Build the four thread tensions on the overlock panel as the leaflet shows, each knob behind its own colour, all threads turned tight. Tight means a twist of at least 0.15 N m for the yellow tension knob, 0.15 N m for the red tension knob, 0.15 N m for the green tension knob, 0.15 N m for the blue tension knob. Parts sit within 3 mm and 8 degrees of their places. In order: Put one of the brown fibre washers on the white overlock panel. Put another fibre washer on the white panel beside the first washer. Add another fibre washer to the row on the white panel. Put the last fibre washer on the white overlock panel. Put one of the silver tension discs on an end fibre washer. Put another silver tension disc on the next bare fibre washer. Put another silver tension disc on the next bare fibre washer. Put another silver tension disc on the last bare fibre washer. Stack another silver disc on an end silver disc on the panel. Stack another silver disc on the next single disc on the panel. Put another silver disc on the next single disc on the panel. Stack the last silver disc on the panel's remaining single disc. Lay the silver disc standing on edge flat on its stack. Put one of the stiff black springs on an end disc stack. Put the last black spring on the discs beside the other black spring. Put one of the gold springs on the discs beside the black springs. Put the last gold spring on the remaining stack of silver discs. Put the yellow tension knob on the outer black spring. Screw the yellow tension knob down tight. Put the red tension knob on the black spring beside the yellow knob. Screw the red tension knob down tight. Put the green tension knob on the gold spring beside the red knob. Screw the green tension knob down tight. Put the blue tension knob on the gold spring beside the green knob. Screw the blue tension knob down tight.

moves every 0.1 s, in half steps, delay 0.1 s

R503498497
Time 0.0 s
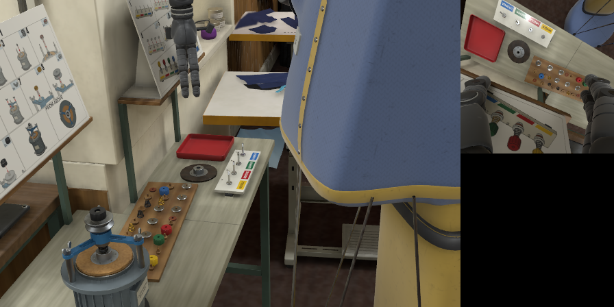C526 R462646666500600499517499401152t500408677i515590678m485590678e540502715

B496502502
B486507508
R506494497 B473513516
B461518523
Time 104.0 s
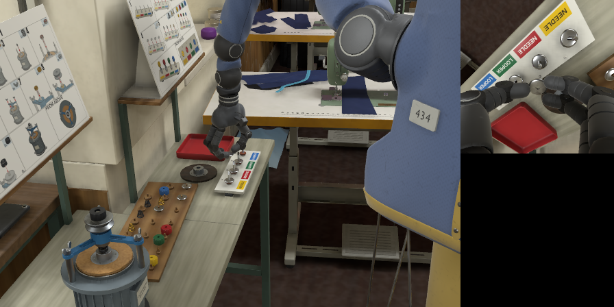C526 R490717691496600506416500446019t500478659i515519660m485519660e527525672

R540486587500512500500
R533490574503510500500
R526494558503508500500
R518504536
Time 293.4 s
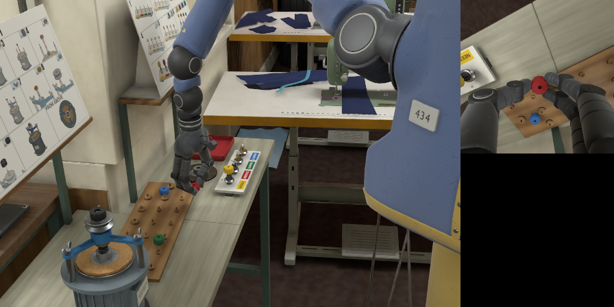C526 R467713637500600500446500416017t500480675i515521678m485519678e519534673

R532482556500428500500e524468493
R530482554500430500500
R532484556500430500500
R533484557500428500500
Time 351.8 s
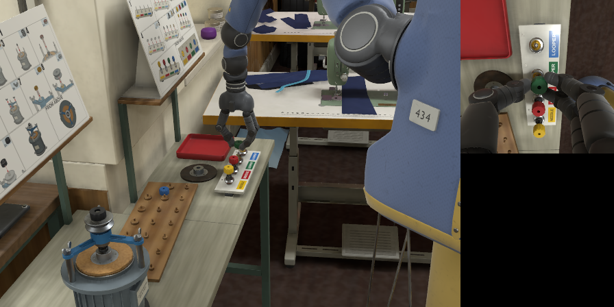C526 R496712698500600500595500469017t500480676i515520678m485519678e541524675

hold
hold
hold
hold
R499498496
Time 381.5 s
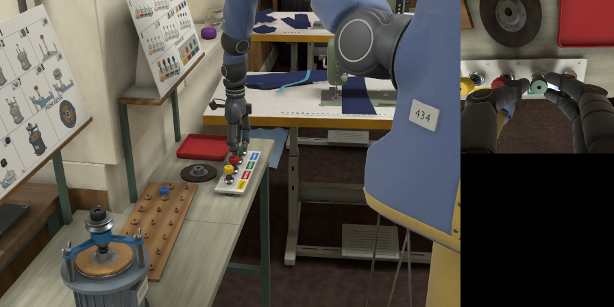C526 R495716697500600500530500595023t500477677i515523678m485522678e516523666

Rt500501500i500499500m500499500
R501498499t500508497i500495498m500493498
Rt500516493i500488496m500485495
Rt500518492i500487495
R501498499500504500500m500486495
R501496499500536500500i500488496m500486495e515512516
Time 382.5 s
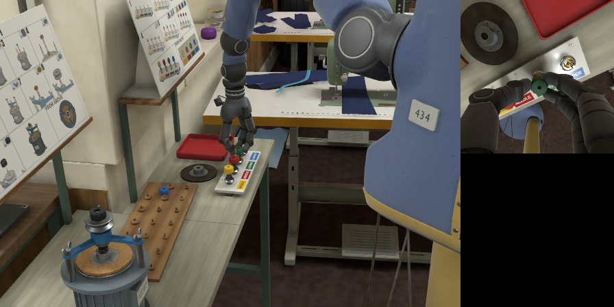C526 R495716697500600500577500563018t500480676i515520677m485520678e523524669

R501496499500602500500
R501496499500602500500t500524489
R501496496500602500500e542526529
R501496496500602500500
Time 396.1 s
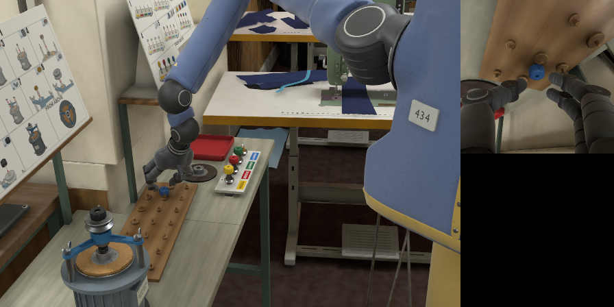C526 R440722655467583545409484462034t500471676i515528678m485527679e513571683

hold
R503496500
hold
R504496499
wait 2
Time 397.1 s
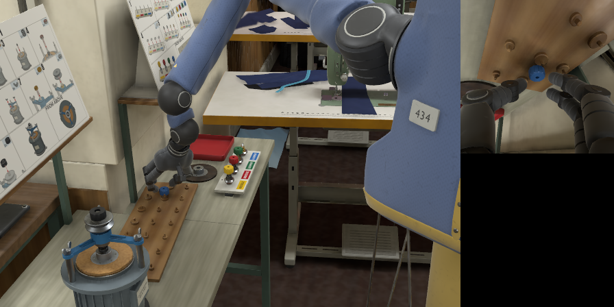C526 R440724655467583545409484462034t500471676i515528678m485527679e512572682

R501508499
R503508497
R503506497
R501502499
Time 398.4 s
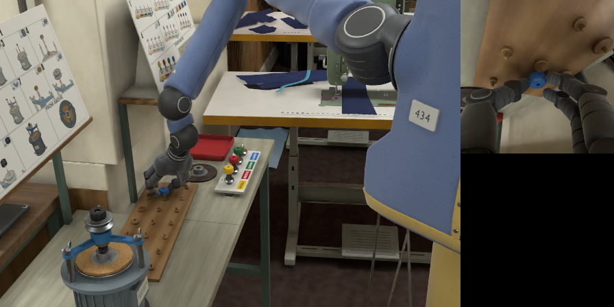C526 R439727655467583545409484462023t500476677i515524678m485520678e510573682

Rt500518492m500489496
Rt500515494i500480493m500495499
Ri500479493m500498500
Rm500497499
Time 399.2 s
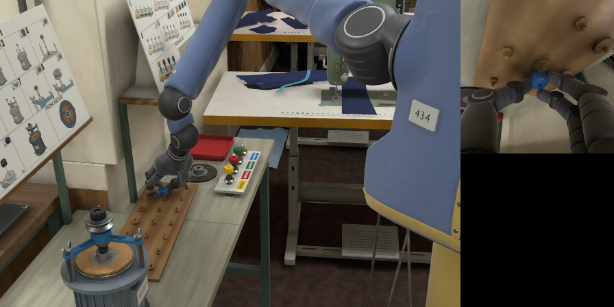C526 R440727655467583545409484462014t500481675i515524678m485509674e510573682

R501484499t500506498i500488496m500503501
R504478501t500504499i500490497m500505502
R517472512t500503499
R532466527t500503499i500488496e546474516
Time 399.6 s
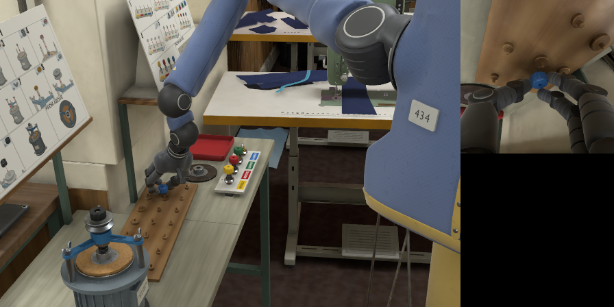C526 R440724655467583545409484462015t500480676i515524679m485511675e512572682

R553466549t500502499i500490497m500501500e573460524
R571472567t500501500i500493498m500502501e586448522
R581474577i500493498e594442520
R581476577t500503499m500501500e599444516
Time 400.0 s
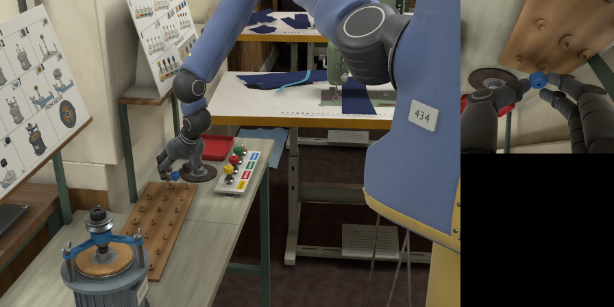C526 R450718666467583545409484462019t500478676i515523678m485515676e526563686

R580476576t500505498i500493498e602448513
R578474575t500504498i500494498
R580474576i500493498
R580476576t500504499e598462500
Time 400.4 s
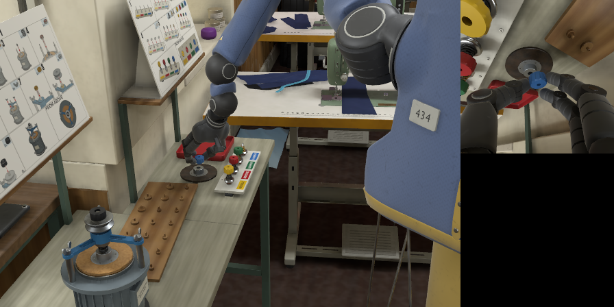C526 R468713683467583545409484462019t500478676i515523678m485515677e548550688

R578476577t500506498i500492497m500498499
R578476577
R575476572500498500500
R568480565m500499500
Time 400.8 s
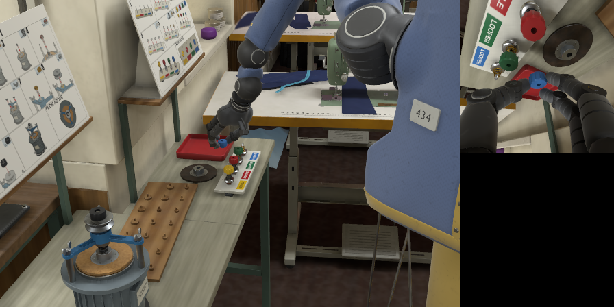C526 R486709701467583545409484462018t500478676i515523678m485514676e570541687

R556494552i500491497e520476489
R542510540e459474490
R521520522e428484495
R507524504e426500499
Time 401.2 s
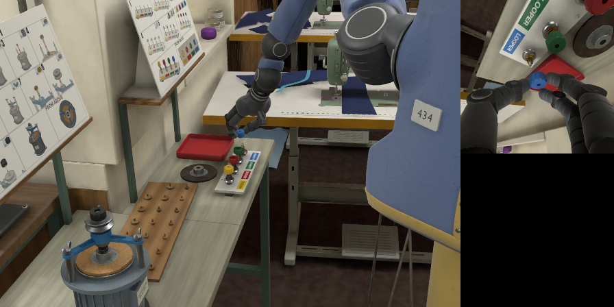C526 R499708714467583545409484461018t500478676i515523678m485513676e571533684

R503514500e453506501
Re482506501
hold
hold
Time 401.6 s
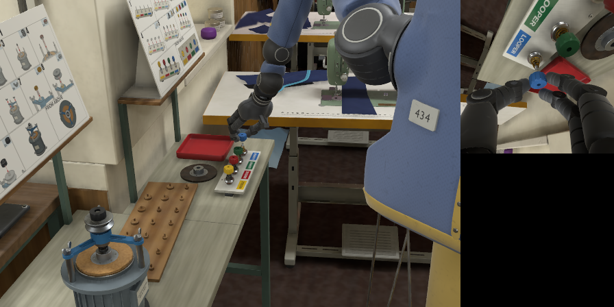C526 R500712714467583545409484461018t500478676i515523678m485513676e566532683

R499498496
hold
R497500497
R496500496
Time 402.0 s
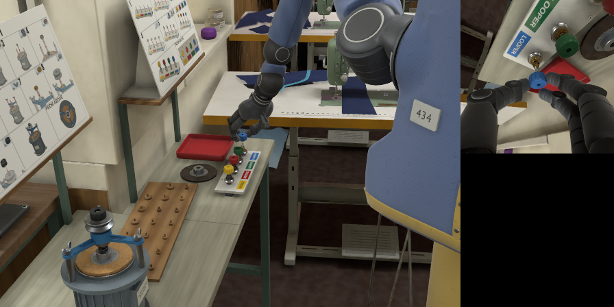C526 R500712714467583545409484461018t500478676i515523678m485513676e566533683

R497498494
hold
hold
R500498503
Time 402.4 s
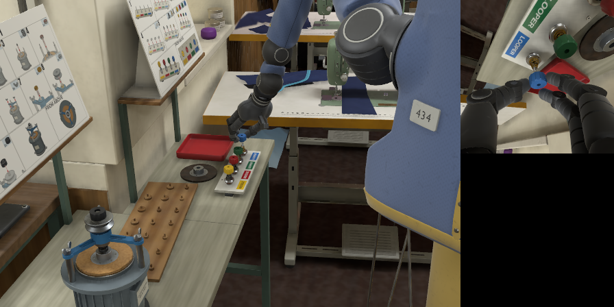C526 R499712714467583545409484461018t500478676i515523678m485513676e565533683

R500500506
R500502503
R500502500
R500504497
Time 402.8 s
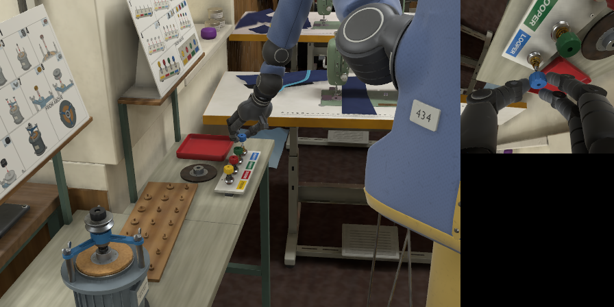C526 R499713715467583545409484461018t500478676i515523678m485513676e565533684

R500506497
R500506497
R499504499
R499508499t500506498
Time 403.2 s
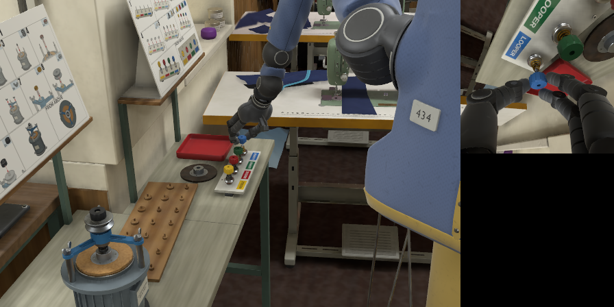C526 R499714715466583545409484461017t500478676i515523678m485513676e564535684

R500512497500502500500t500508498i500489497m500498500
R499510496500516500500t500510497i500487496m500496498
R499502499501532501500t500512496i500485495m500495498
R497500497500538500500t500513495m500495498
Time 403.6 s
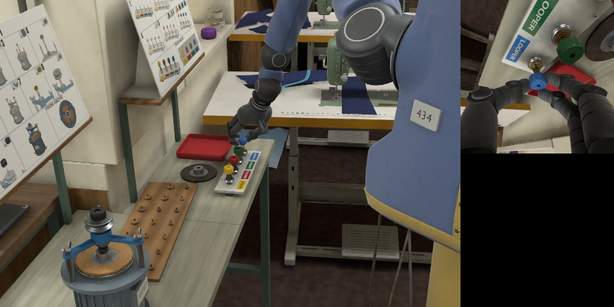C526 R499716715470583547406484469016t500479676i515522677m485512675e563537685

R497500497501540499500t500514495i500484495m500495498
R497500497501540499500m500496499
R496500499501540499500t500513495m500497499
R496500499501540499500t500512496m500498500
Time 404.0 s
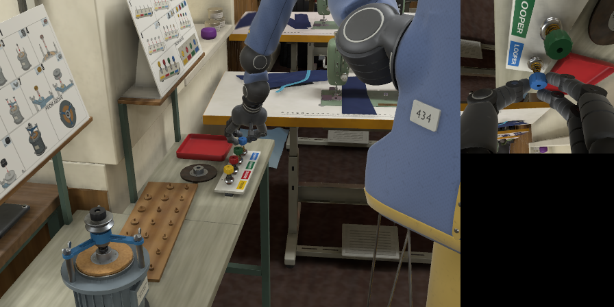C526 R500716715487583554401484501015t500479676i515522677m485510675e552540685

R497500497503538500500i500485496m500499500e452532505
R499500499503524500500t500511496i500486496
R497500500i500487496m500500499
Rt500510497i500489497
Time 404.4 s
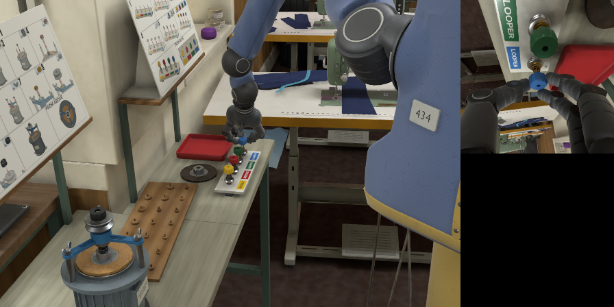C526 R500716714496583556403483518015t500479676i515522677m485510675e548542686

Rt500509497i500488497m500501500
Rt500507498i500491498
Rt500502499i500497499
Rt500499500i500501500
Rt500498500i500502500m500502500
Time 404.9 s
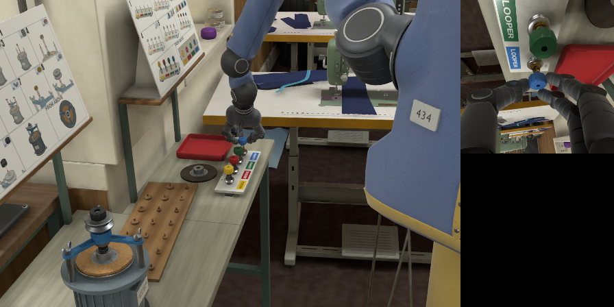C526 R500716714497583556403484519017t500477676i515522677m485511675e547543685

Rt500497500i500504500m500504500
Rt500497500i500504500m500505500
Rt500495500i500504500m500513502
Rt500495500i500502500m500512502
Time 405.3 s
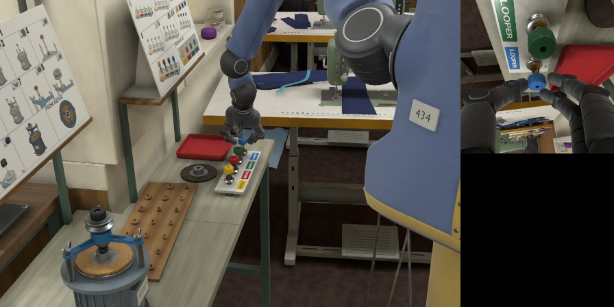C526 R499716715497583556403484519025t500474676i515526677m485515675e546543686

Rt500498500m500510502
hold
R501496499497500500500m500503501
R501496499486502500500
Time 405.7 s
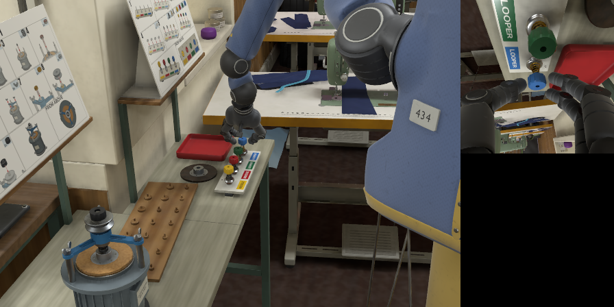C526 R500716715497583556403484519034t500471676i515527678m485526677e546543686

R501496499475504500500i500500501
R499494499469504500500
R499494499469504500500
R499496499469504500500
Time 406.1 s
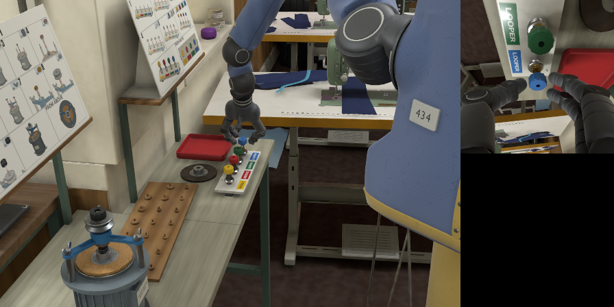C526 R500716714498592540404488524034t500471676i515528678m485527678e554540686

R499496499469504500500
R499496499469502500500
R500496500469502500500
R500496500466502500500
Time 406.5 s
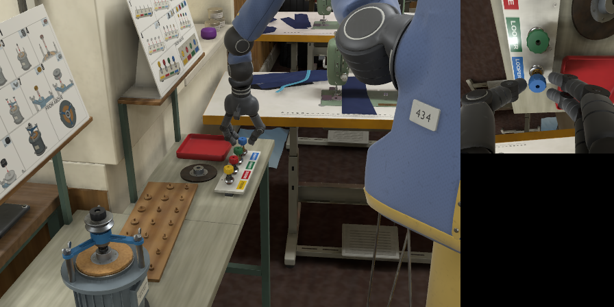C526 R499716714500598518404495528034t500471676i515528678m485528678e562539686

R500496500470494498500i500499499
R500496500482456498500t500501500m500499500
R499498499493416498500
R497496497499400499500
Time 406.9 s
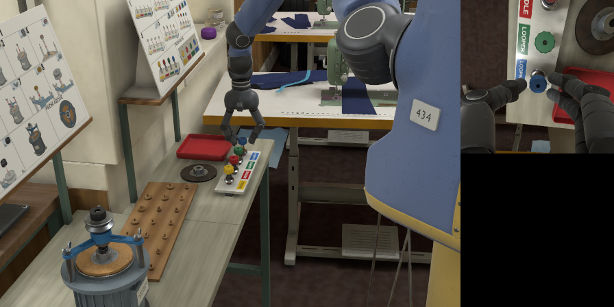C526 R500716714500600500400500505033t500471676i515527678m485527678e563540686

R497496500500398500500e441484485
R500496500500398500500
R500496500500398500500
R499496499500398500500
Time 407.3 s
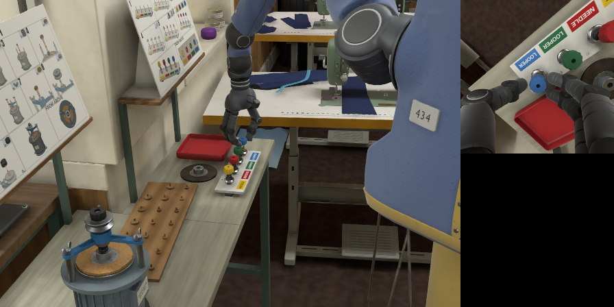C526 R499716714500600500425500433032t500472676i515526678m485527678e551534682

R497498497500398500500
R497498497500398500500
R499498496500398500500e439498481
R500496497500398500500
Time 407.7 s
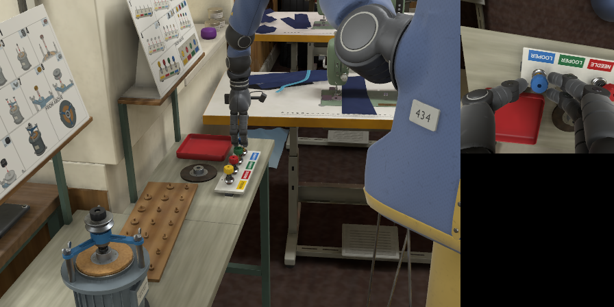C526 R499716714500600500505500400032t500472676i515526678m485527678e534529676

R500496497500398500500
R499496496500398500500
R499496496500398500500
R499498496500398500500e446512482
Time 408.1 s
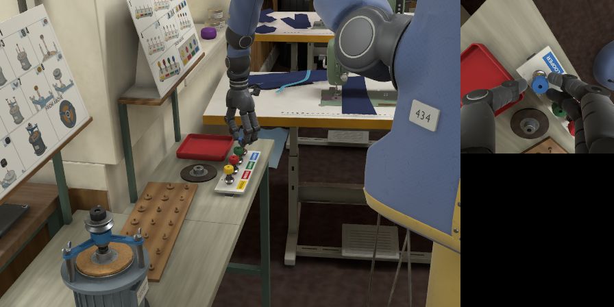C526 R498716714500600500568500426032t500472676i515526678m485527678e524527671

R499498496500398500500
R501496496500398500500
R501496496500398500500
R503496497499398501500
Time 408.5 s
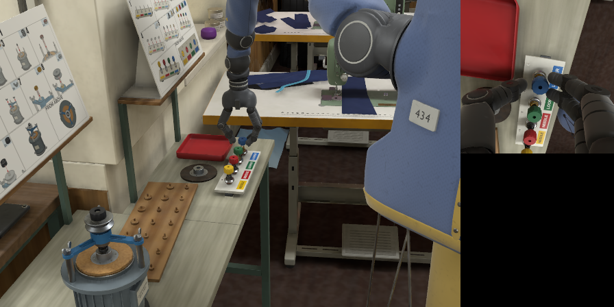C526 R498716714501600501600500497032t500472676i515526678m485527678e512527665

R503498497499398499500e455522485
R501498496500398500500
R501498496499398501500
R504496499500400500500
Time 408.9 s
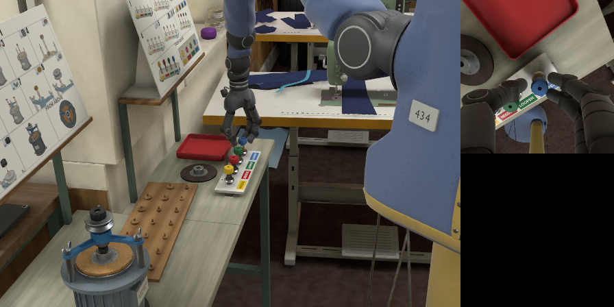C526 R498716713500600500573500569032t500472676i515526678m485527678e502529660

R503498500500406500500
R501498499500440500500
R501496499500480500500
hold
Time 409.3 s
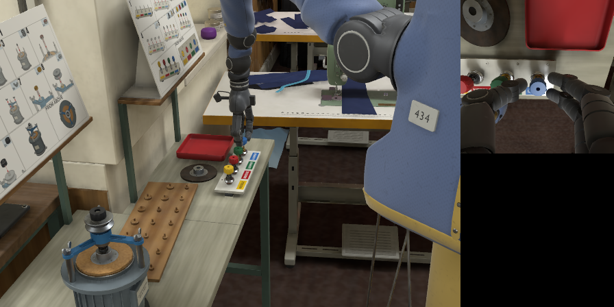C526 R499716713500600501525499597032t500472676i515527678m485527678e493532656

Rt500502500i500498500m500498500
R501498499t500504500i500496500m500496500
hold
Rt500504500i500496500m500496500
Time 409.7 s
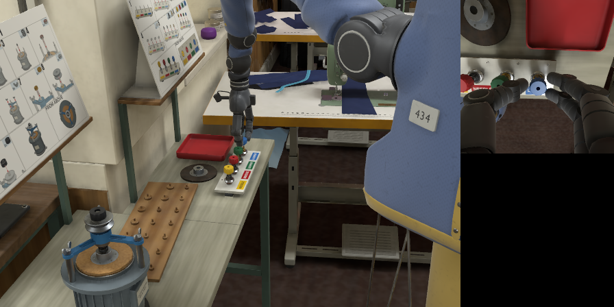C526 R499716713500600500525500597026t500475676i515524678m485524678e493532656

Rt500504500i500496500m500496500
Rt500504500m500500501
Rt500499500i500496500m500501500
Ri500496501
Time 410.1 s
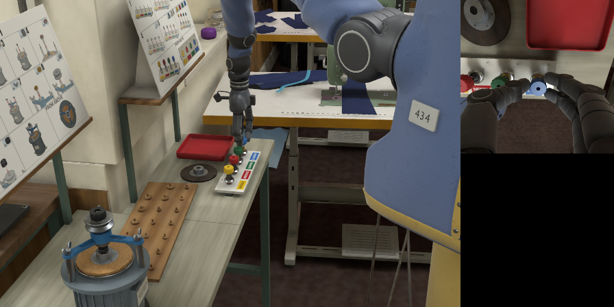C526 R499716713500600500525500597022t500477677i515520678m485523678e493532656

hold
Ri500495500
Rt500506498i500496498m500495499
Rt500511497i500493497m500492498
R501498499500504500500t500511497i500493497m500492498
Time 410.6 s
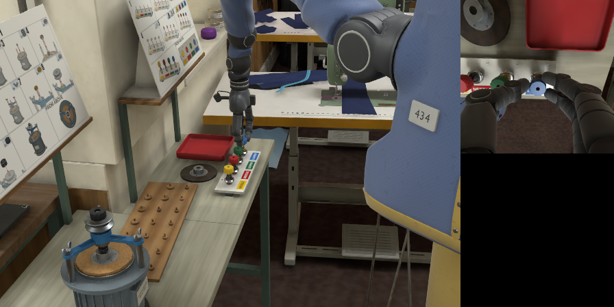C526 R499716713500600500525500597020t500477676i515517678m485522678e493532656

R501496499500538500500t500512496i500491496m500491497
R501496499500580500500t500514495i500489496m500489497e534498526
R500496500501598501500t500516494i500487495m500487496
R501496499501600501500t500518492i500486494m500485494
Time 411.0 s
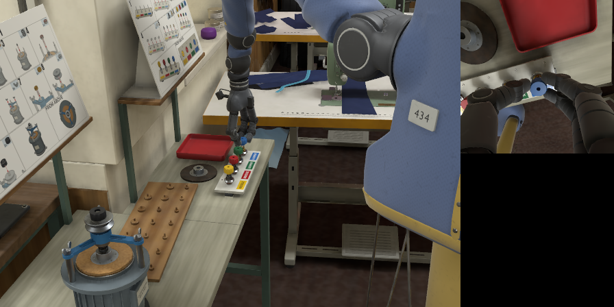C526 R499716713500600500569500573017t500479676i515516678m485522678e500529660

R500496497500602500500t500519491i500484493m500483493
R500496497500602500500t500520491i500483493m500482493
R500496497501600501500e549504530
R499496496501600501500
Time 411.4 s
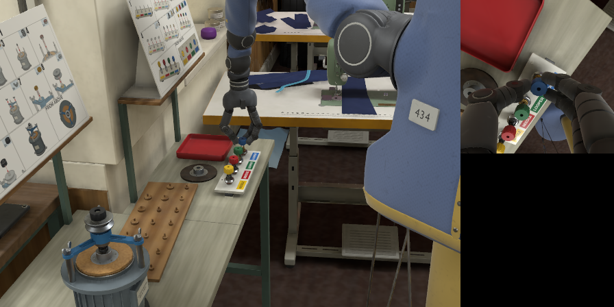C526 R499716714500600500599500513016t500480675i515516677m485521677e506528663

R499496496499602501500
R497496497499602501500
R496496496501600501500
R496496496501602501500
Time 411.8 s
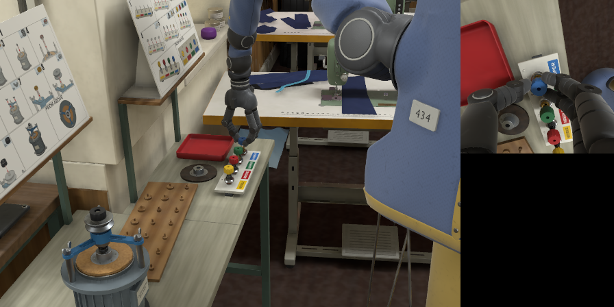C526 R499716714500600500573500432016t500480675i515516677m485521677e521527670

R494496497501602501500e553516532
R494496497501600501500
R494496497501600501500
R493496498501602501500
